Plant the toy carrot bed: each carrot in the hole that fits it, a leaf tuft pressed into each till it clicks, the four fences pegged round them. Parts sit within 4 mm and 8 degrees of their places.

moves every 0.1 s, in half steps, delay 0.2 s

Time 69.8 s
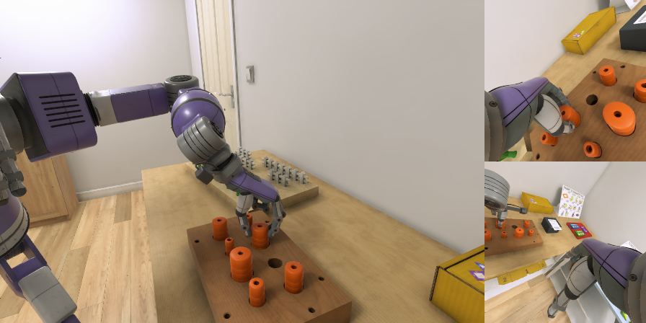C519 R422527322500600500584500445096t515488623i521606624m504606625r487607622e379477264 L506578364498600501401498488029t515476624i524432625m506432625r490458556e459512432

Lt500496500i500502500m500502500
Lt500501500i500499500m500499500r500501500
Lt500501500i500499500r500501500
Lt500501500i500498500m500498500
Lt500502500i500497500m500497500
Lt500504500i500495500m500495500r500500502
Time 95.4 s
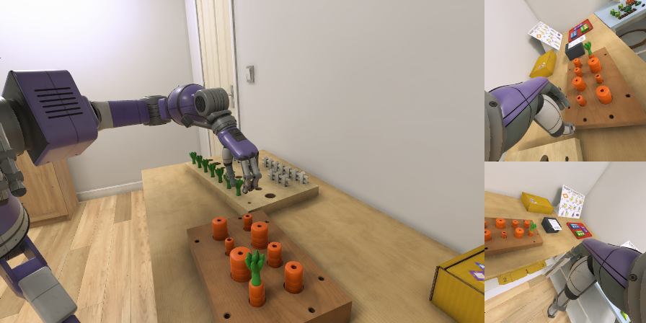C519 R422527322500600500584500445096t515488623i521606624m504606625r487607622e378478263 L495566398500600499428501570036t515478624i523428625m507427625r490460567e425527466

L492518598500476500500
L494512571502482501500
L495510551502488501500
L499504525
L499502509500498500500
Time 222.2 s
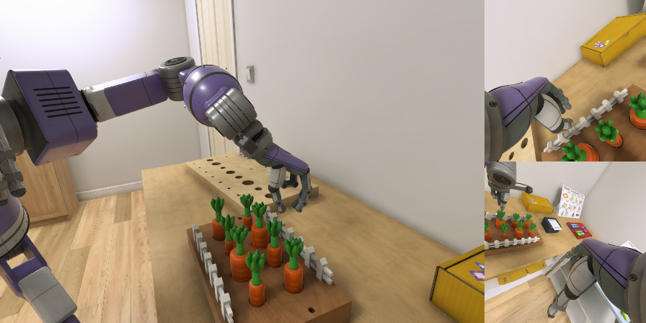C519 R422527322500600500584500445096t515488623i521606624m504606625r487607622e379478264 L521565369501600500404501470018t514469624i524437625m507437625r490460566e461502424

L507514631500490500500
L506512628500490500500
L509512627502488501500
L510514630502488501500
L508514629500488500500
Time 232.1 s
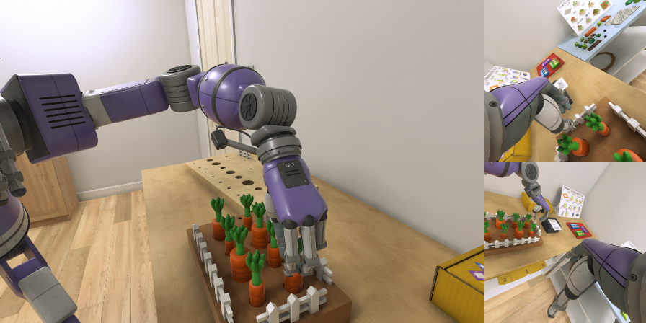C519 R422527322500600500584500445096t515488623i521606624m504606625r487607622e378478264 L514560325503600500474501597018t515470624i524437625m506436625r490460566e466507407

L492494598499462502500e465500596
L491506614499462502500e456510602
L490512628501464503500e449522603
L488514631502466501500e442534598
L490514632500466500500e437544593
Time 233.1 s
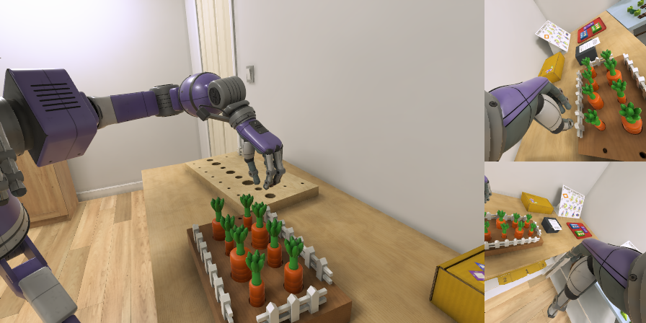C519 R422527322500600500584500445096t515488623i521606624m504606625r487607622e378478264 L509559387502600500423502564018t515470624i524437625m506436625r490460566e440517456

L490514632502466501500e430546535
L491514635502466501500
L491512630499466502500
L491512630499466502500
L491514630502466501500
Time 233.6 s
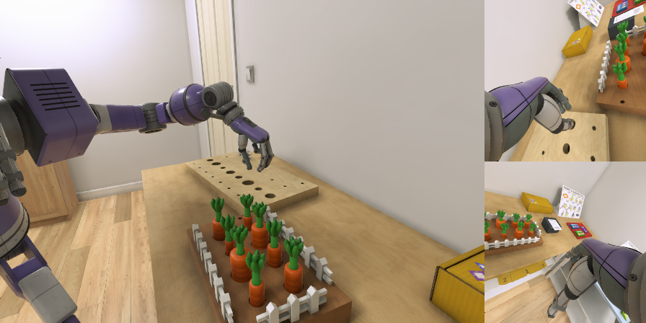C519 R422527322500600500584500445096t515488623i521606624m504606625r487607622e378478264 L506563423502600500407502537018t515470624i524437625m506436625r490460566e421532467

L491512630502466501500e460518508
L490512632502466501500e465512507
L490512632502466501500e474508505
L491512630500466500500e477508503
L490512632500466500500e485502502
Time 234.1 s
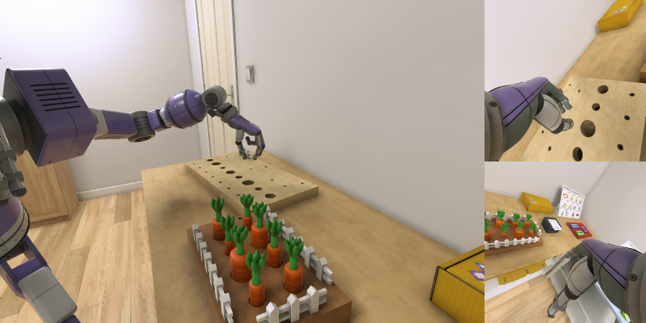C519 R422527322500600500584500445096t515488623i521606624m504606625r487607622e378478264 L503566458501600500400501506018t515470624i524437625m506436625r490460566e409539469

L489514629502466501500
L490514632502466501500
L491512630503466499500
L491512630501466498500
L492510621500468500500
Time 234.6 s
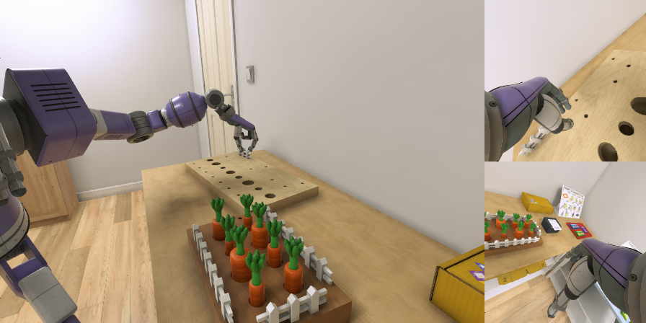C519 R422527322500600500584500445096t515488623i521606624m504606625r487607622e378478264 L500570494500600499403500475018t515470624i524437625m506436625r490460566e407540470

L495508609502470501500
L496506587503476499500
L498504562503484499500
L500502538503490499500
L502500515
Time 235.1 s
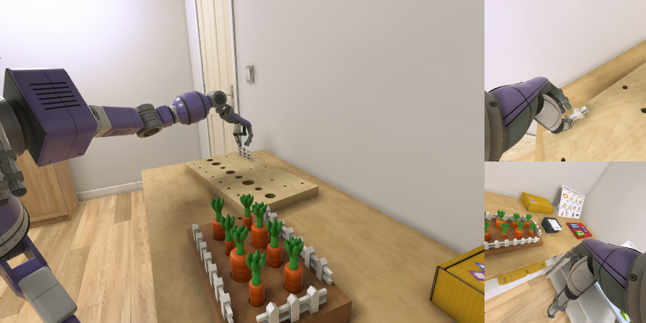C519 R422527322500600500584500445096t515488623i521606624m504606625r487607622e378478264 L497573522500600499413499451018t515470624i524437625m506436625r490460566e416534468

hold
hold
hold
hold
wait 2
L502518504
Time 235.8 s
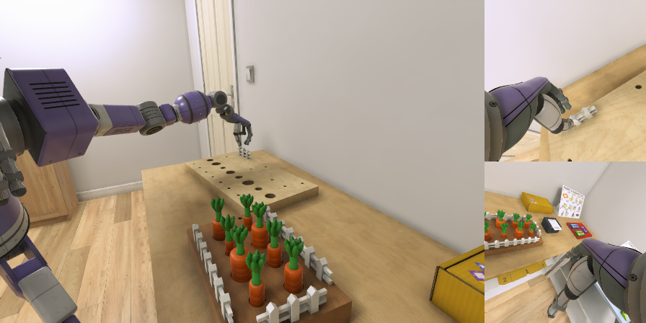C519 R422527322500600500584500445096t515488623i521606624m504606625r487607622e378478264 L498573525500600500415500448018t515470624i524437625m506436625r490460566e419532467

L502534504t500497500i500502500m500503500
L502540504t500495500i500504500m500505500
L502536501m500505500
L500522500t500495500i500504500m500505500
Lt500496500i500504500m500505500
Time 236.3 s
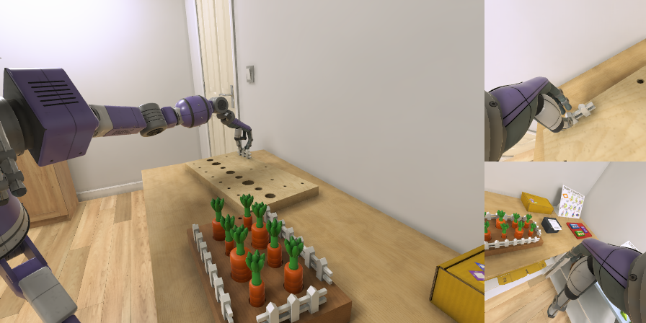C519 R422527322500600500584500445096t515488623i521606624m504606625r487607622e378478264 L498579526500600500415500448012t515467624i524439625m506440625r490460566e420534467

Lt500501500i500504500m500501500
Lt500496499i499500500m500502499
Lt501491497i499501499m500503498r500500499
Lt502486495i499503498m499505497r500500497
L500496500t501487496i499505498m499506497
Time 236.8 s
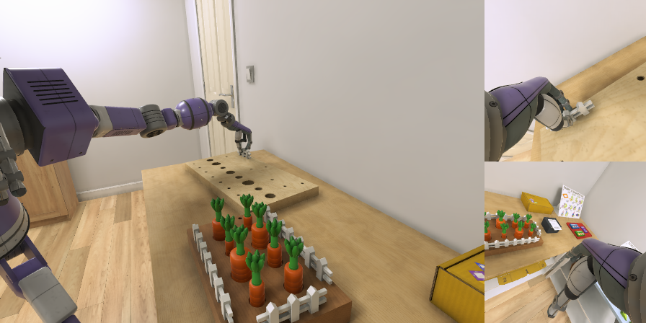C519 R422527322500600500584500445096t515488623i521606624m504606625r487607622e378478264 L498581526500600500415500448009t515466625i524442625m506442626r490460566e420535466

L500478500i499506498r500500497
L500460496500502500500r500500497
L499452478500508500500
L496456456500516500500r500500497e463502515
L492466420499528502500
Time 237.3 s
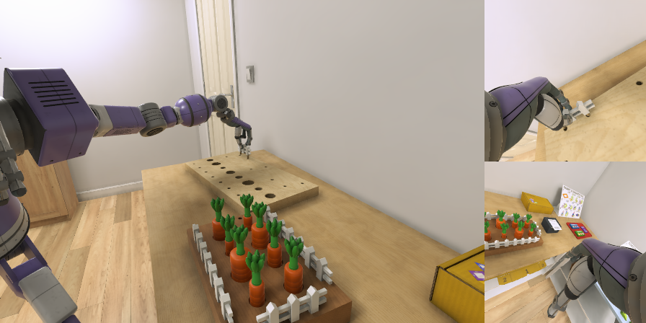C519 R422527322500600500584500445096t515488623i521606624m504606625r487607622e378478264 L498576525500600500414500449006t515463624i524441625m506443625r490459561e420534467

L489476391499540502500r500499497
L489480376500546500500
L489480372500546500500
L491482373497546501500r500499499
L491482375497546501500
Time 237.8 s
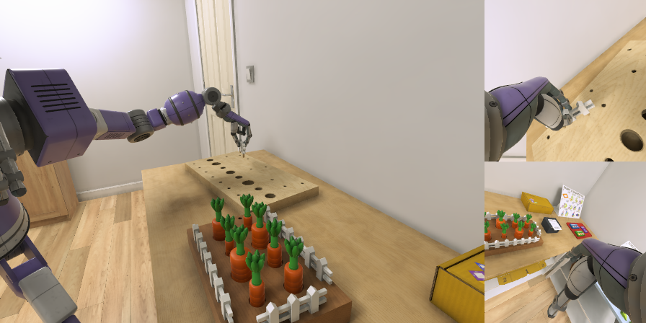C519 R422527322500600500584500445096t515488623i521606624m504606625r487607622e378478264 L496567500500600501402501478006t515463624i524441625m506443625r490459557e407539470

L491480373497546501500e488506500
L489480372497546501500e497500501
L489480372497546501500e504496500
L490480370497548501500e513498498
L490480370497548501500
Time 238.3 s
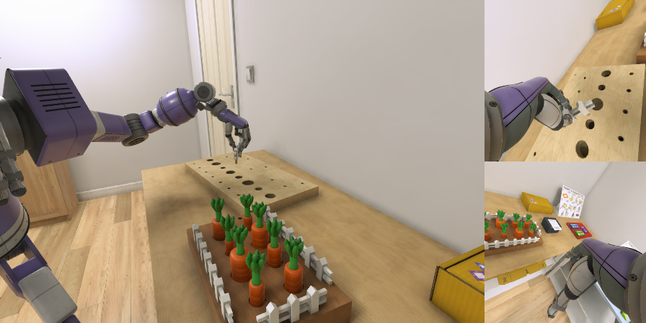C519 R422527322500600500584500445096t515488623i521606624m504606625r487607622e378478264 L493562467500600501402500519006t515463624i524441625m506443625r490458557e401542470

L491480373497546501500
L491480373499546502500
L491480375499546502500t500490497r500499499
L491480373497546501500
L492480371497546501500
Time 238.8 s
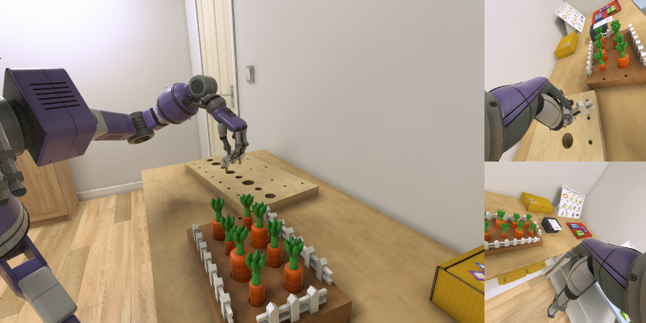C519 R422527322500600500584500445096t515488623i521606624m504606625r487607622e378478264 L490557433500600501418500557006t515463624i524441625m506443625r490458557e407540469

L491480375497544501500
L490480377498546499500
L492486402498542499500
L495498424500538500500
L496522441499524502500
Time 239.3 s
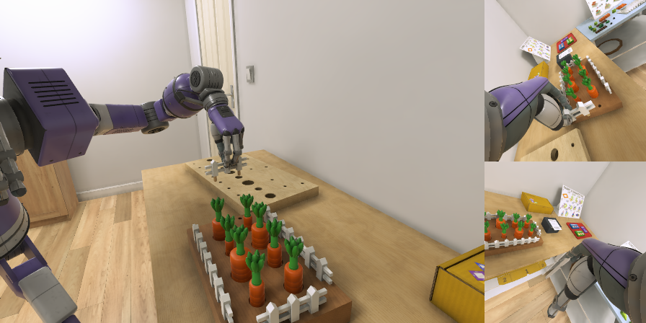C519 R422527322500600500584500445096t515488623i521606624m504606625r487607622e378478264 L488552400500600500449500586006t515464624i524442625m506443625r490457556e423532466

L497548451497510501500
L498570468
L498576487e492502505
L498564499
L499550502
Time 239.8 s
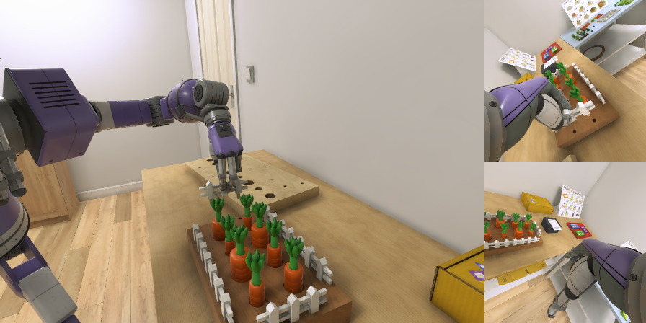C519 R422527322500600500584500445096t515488623i521606624m504606625r487607622e378478264 L487563388499600500462500592006t515464624i524442625m506443625r490457556e430527463

L502526501
L502508501
hold
hold
hold
hold
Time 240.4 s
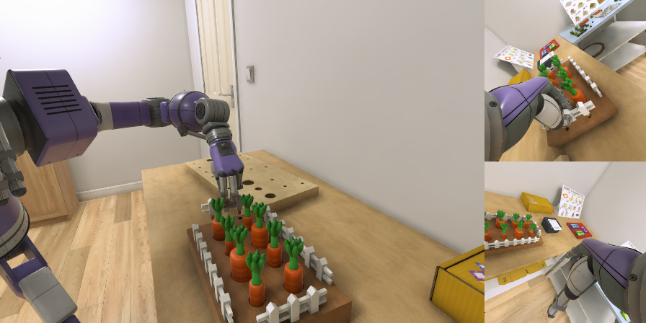C519 R422527322500600500584500445096t515488623i521606624m504606625r487607622e378478264 L487571388500600500462500592006t515464624i524442625m506443625r490457556e428527464

hold
L502506501498492499500
L503514502495484497500
L501518503496486500500
L499518502
L500520500
L500522500t499489496i499506498
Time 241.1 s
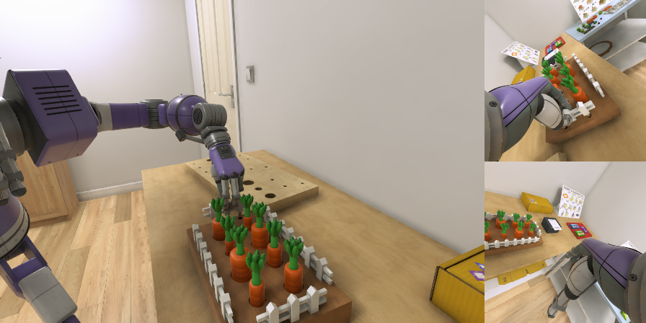C519 R422527322500600500584500445096t515488623i521606624m504606625r487607622e378478264 L487574388500600497454503589006t515464624i524442625m506443625r490457556e426529465

L500520500
L500516500
hold
hold
Lt500492498i499504499m500504499
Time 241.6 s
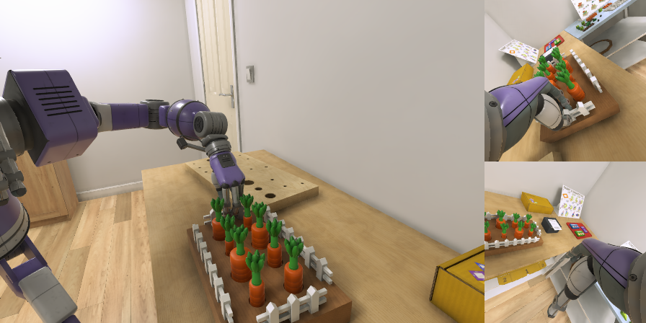C519 R422527322500600500584500445096t515488623i521606624m504606625r487607622e378478264 L487579388500600497454503589006t514464624i524442625m506443625r490457556e426529465

Lt500497499i500501499m500501499
Lt500501500i500499500m500499500
Lt500501500i500499500
Lt500502500i500498500m500498500
Lt500502500i500497500m500497500
Lt500503500i500496500m500496500
Lt500503500i500498500r500501501
Lt501503500i500499500m500498500r500502505
Li500499500r500503506
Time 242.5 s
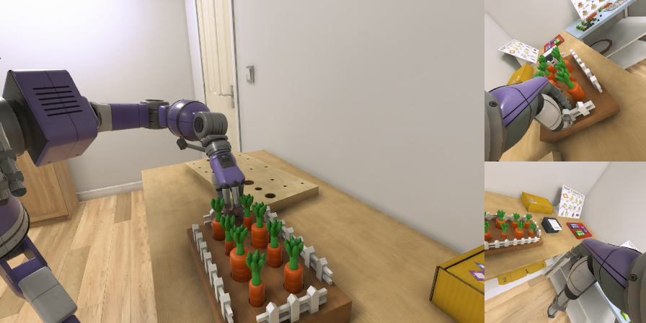C519 R422527322500600500584500445096t515488623i521606624m504606625r487607622e378478264 L487579388500600497454503589015t514468624i524438625m506438625r490457556e426529465

Lm501499500r500502507
Lr500501505
L500496500r500500504
L500480500
L500460500
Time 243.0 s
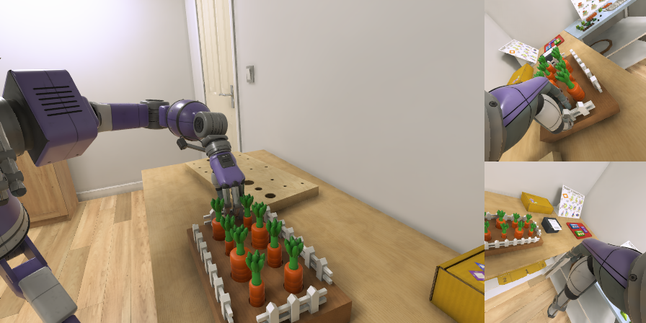C519 R422527322500600500584500445096t515488623i521606624m504606625r487607622e378478264 L487579388500600497454503589018t515470624i524436625m507437625r490460564e426529465

L500436500
L505420496
L529418475
L556424450
L574436435503500499500
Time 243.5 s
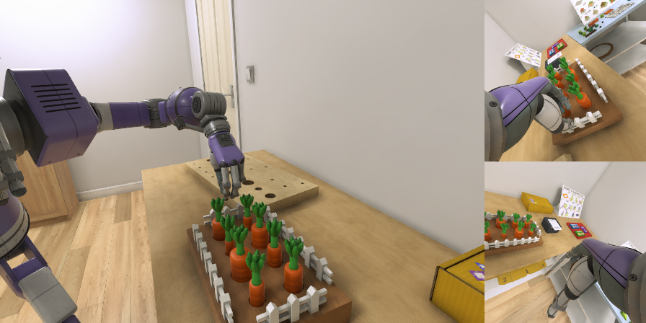C519 R422527322500600500584500445096t515488623i521606624m504606625r487607622e378478264 L488564387501600497454503589019t515470624i524436625m507436625r490460566e427528464

L581442428503500499500
L581444428
L579446431502500501500e565440416
L571454438
L557464448
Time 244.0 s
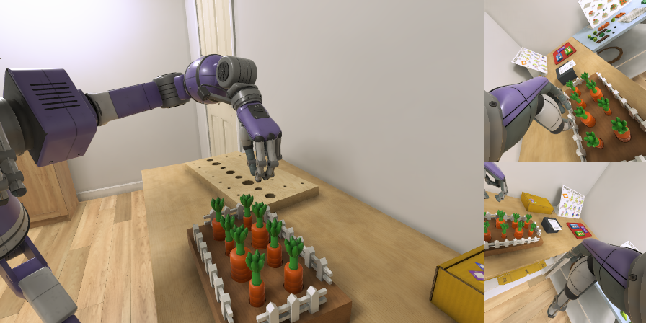C519 R422527322500600500584500445096t515488623i521606624m504606625r487607622e378478264 L508547370500600499454501589019t515470624i524436625m507436625r490460566e447510448

L543470463
L529480475501500498500
L514492488
L506498494
hold
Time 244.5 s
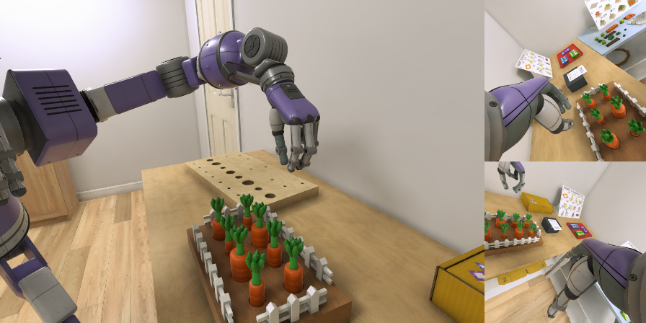C519 R422527322500600500584500445096t515488623i521606624m504606625r487607622e378478264 L520539359499600500455500589019t515470624i524436625m507436625r490460566e457501431

hold
hold
hold
hold
hold
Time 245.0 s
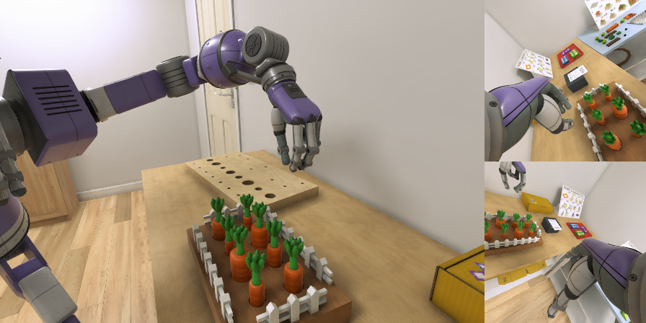C519 R422527322500600500584500445096t515488623i521606624m504606625r487607622e378478264 L521539358500600500454500589019t515470624i524436625m507436625r490460566e458500430

hold
hold
hold
hold
hold
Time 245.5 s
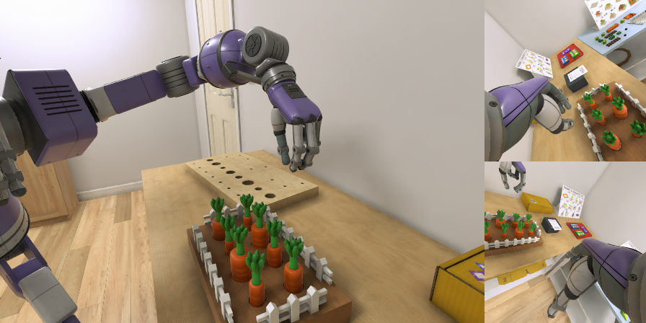C519 R422527322500600500584500445096t515488623i521606624m504606625r487607622e378478264 L521539358500600500454500589019t515470624i524436625m507436625r490460566e458500430

done
